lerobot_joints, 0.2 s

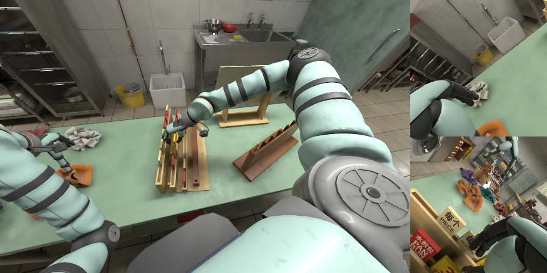R joints 93 65 -105 111 -78 18 156, 462 -107 157, 5 14 -99, 37 92 15, 22, tips 12 22 104, 20 57 105, 6 57 105. L joints 43 -9 15 122 55 -159 59, 484 200 238, 0 0 -100, -100 0 0, 81, tips 13 10 103, 18 -89 104, 3 -90 105. Torso joints 281. Base. Head -29 46. Camera 109 -39 605, 55 -33 -77, -48 -88 4
{"right_j1.pos": 92.8, "right_j2.pos": 65.4, "right_j3.pos": -104.6, "right_j4.pos": 111.0, "right_j5.pos": -77.6, "right_j6.pos": 17.7, "right_j7.pos": 156.0, "right_grip.pos": 27, "right_thumb_x.pos": 12.2, "right_thumb_y.pos": 22.3, "right_thumb_z.pos": 104.5, "right_index_x.pos": 20.2, "right_index_y.pos": 56.5, "right_index_z.pos": 105.0, "right_middle_x.pos": 6.0, "right_middle_y.pos": 57.0, "right_middle_z.pos": 105.0, "left_j1.pos": 42.7, "left_j2.pos": -9.5, "left_j3.pos": 14.9, "left_j4.pos": 121.8, "left_j5.pos": 54.8, "left_j6.pos": -159.3, "left_j7.pos": 59.0, "left_grip.pos": 100, "left_thumb_x.pos": 12.7, "left_thumb_y.pos": 10.3, "left_thumb_z.pos": 103.3, "left_index_x.pos": 17.8, "left_index_y.pos": -89.1, "left_index_z.pos": 104.3, "left_middle_x.pos": 3.4, "left_middle_y.pos": -89.5, "left_middle_z.pos": 105.2, "t1.pos": 281.2, "forward.pos": 0.0, "left.pos": 0.0, "turn_left.pos": 0.0, "pan.pos": -28.6, "tilt.pos": 45.8}

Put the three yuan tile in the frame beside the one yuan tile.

{"right_j1.pos": 93.4, "right_j2.pos": 62.0, "right_j3.pos": -109.4, "right_j4.pos": 109.5, "right_j5.pos": -82.5, "right_j6.pos": 11.1, "right_j7.pos": 165.1, "right_grip.pos": 28, "right_thumb_x.pos": 12.3, "right_thumb_y.pos": 22.2, "right_thumb_z.pos": 103.7, "right_index_x.pos": 20.2, "right_index_y.pos": 56.6, "right_index_z.pos": 104.9, "right_middle_x.pos": 5.9, "right_middle_y.pos": 57.0, "right_middle_z.pos": 104.9, "left_j1.pos": 42.7, "left_j2.pos": -9.6, "left_j3.pos": 14.9, "left_j4.pos": 121.9, "left_j5.pos": 54.8, "left_j6.pos": -159.4, "left_j7.pos": 59.1, "left_grip.pos": 100, "left_thumb_x.pos": 12.7, "left_thumb_y.pos": 10.3, "left_thumb_z.pos": 103.3, "left_index_x.pos": 17.8, "left_index_y.pos": -89.0, "left_index_z.pos": 104.3, "left_middle_x.pos": 3.4, "left_middle_y.pos": -89.5, "left_middle_z.pos": 105.2, "t1.pos": 281.2, "forward.pos": 0.1, "left.pos": 0.2, "turn_left.pos": 0.0, "pan.pos": -28.6, "tilt.pos": 45.8}
